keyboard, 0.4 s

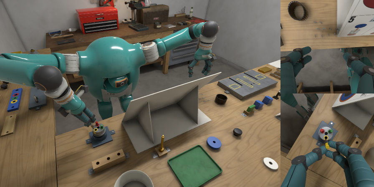R -213 459 407, 21 96 17, 87 -10 -48, 0, tips 0 -9 144, 12 10 147, -12 1 144. L 316 444 740, -1 100 1, -94 -1 -33, 74, tips 0 46 145, 12 -45 146, -12 -45 146. Base. Camera 603, -1 62 78, 100 1 0

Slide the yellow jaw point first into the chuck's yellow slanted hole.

R> d2 f11 w1 i1 l1
